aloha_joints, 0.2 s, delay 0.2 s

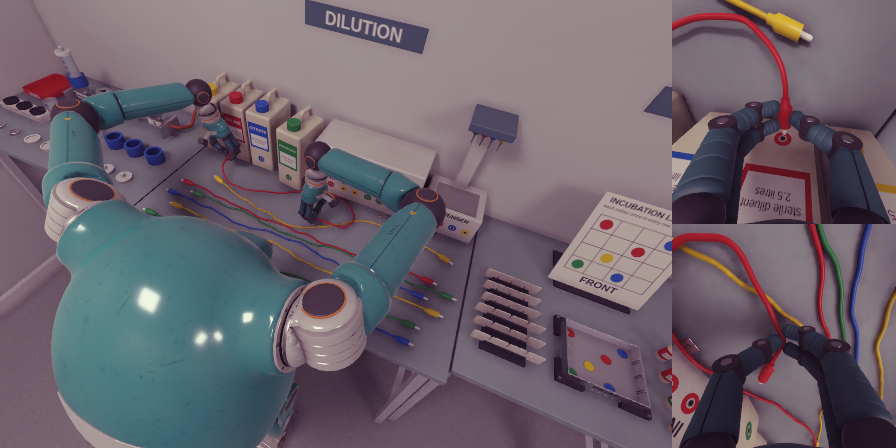R joints 92 37 -77 96 86 -82 -88, 446 -15 34, 0 4 -100, -97 25 1, 0, tips 0 -10 146, 12 6 147, -12 5 147. L joints 73 75 -61 87 92 -74 -61, 545 353 59, 16 -12 -98, 0 99 -12, 8, tips 0 14 144, 12 -12 146, -12 -11 146. Torso joints 470. Base. Camera -150 -293 784, 61 20 -76, 41 -91 8
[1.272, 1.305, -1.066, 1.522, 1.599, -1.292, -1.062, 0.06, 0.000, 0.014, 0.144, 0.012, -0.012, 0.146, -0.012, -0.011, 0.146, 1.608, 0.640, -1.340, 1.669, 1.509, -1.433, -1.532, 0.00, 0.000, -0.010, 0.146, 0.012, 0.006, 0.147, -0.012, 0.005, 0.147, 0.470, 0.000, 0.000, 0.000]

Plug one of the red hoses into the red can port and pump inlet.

[1.272, 1.305, -1.066, 1.521, 1.600, -1.291, -1.063, 0.00, 0.000, -0.015, 0.127, 0.012, 0.012, 0.134, -0.012, 0.013, 0.133, 1.605, 0.579, -1.362, 1.611, 1.483, -1.410, -1.520, 0.00, 0.000, 0.008, 0.138, 0.012, -0.008, 0.141, -0.012, -0.009, 0.140, 0.470, 0.000, 0.000, 0.000]
